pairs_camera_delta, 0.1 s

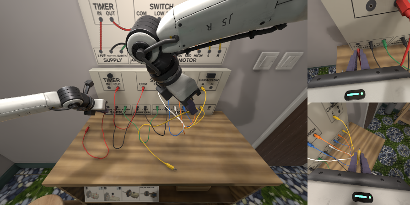R 130 22 355, 55 52 65, 39 53 -75, 12. L -287 49 602, -1 26 97, 100 0 1, 12. Base. Head 1 35. Camera 1323, 0 -82 -57

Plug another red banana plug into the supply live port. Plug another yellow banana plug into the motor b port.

R: position x=+5 y=-38 z=-16 rotation rx=+1.0 ry=-10.3 rz=-10.1 grip=-12 | L: position x=+0 y=+0 z=+0 rotation rx=+0.0 ry=-0.1 rz=+0.0 grip=-12 | base forward=+0 left=+0 turn_left=+0.0
